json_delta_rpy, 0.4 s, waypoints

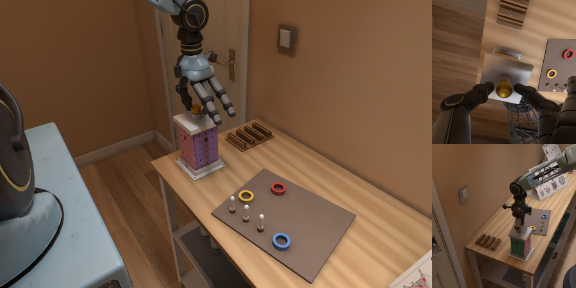R 567 397 1049, 0 0 -100, 19 -98 0, 40, tips 0 -32 176, 30 124 157, 0 31 178, -30 124 158. Base. Camera 158 -308 1474, 46 68 -57, 81 -58 -3

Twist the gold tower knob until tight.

{"arm": {"position": {"x": 0.3, "y": 1.2, "z": 1.1}, "rotation": {"roll": 0.2, "pitch": -0.4, "yaw": 42.8}, "thumb": {"thumb_x": 0.0, "thumb_y": -0.1, "thumb_z": -0.1}, "index": {"index_x": 0.0, "index_y": -0.6, "index_z": 0.3}, "middle": {"middle_x": 0.0, "middle_y": -0.2, "middle_z": 0.2}, "ring": {"ring_x": 0.0, "ring_y": 0.4, "ring_z": -0.3}}}
